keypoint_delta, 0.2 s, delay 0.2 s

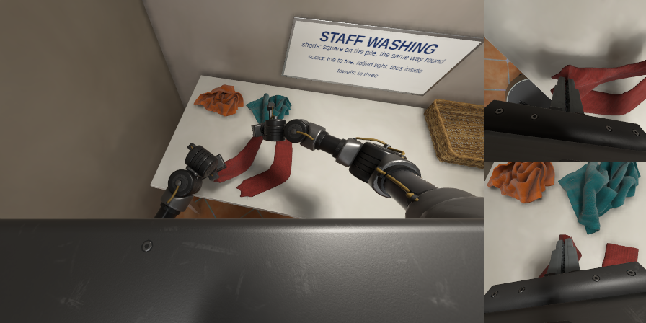R 83 685 523, -16 76 63, 97 0 24, 3. L -113 686 304, 2 96 27, 89 -14 43, 3. Base. Head 0 63. Camera 817, 0 89 45, 100 0 0

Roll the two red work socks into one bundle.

R574497477504500501495500499 L573498472519497503512502499 B500500500 E499500
